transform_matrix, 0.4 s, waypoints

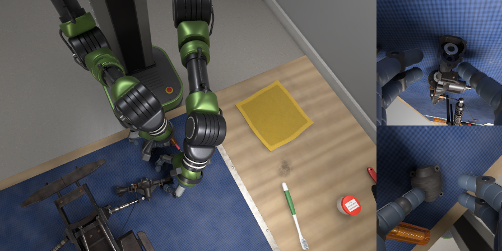R 620 -146 32, -16 -28 -95, -59 -74 32, 35, tips 0 -24 144, 12 28 147, -12 28 147. L 741 -140 31, -19 -47 -86, 98 -17 -12, 38, tips 0 29 145, 12 -26 147, -12 -26 147. Camera 847 -164 722, -30 21 -93, 44 90 6
right matrix: 0.788 -0.595 -0.160 0.620 -0.614 -0.737 -0.283 -0.146 0.050 0.321 -0.946 0.032; gripper: 0.035; thumb: 0.000 -0.024 0.144; index: 0.012 0.028 0.147; middle: -0.012 0.028 0.147
left matrix: 0.092 0.978 -0.185 0.741 0.864 -0.171 -0.474 -0.140 -0.495 -0.116 -0.861 0.031; gripper: 0.038; thumb: 0.000 0.029 0.145; index: 0.012 -0.026 0.147; middle: -0.012 -0.026 0.147

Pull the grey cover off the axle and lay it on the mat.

right matrix: 0.786 -0.599 -0.156 0.622 -0.616 -0.735 -0.283 -0.145 0.055 0.319 -0.946 0.028; gripper: 0.060; thumb: 0.000 -0.050 0.147
left matrix: 0.092 0.978 -0.186 0.741 0.864 -0.172 -0.474 -0.140 -0.495 -0.117 -0.861 0.030; gripper: 0.036; thumb: 0.000 0.028 0.145; index: 0.012 -0.026 0.146
